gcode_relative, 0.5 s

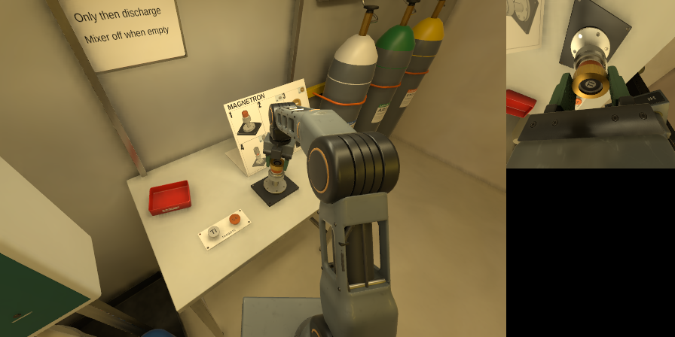R 560 87 137, 0 0 -100, -30 -95 0, 50. Base. Head 1 44. Camera 22 167 637, 71 1 -70, 1 -100 0

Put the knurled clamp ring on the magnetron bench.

G91 G1 X0.2 Y-0.6 Z4.4 A0.3 B0.1 C9.6 S41.4
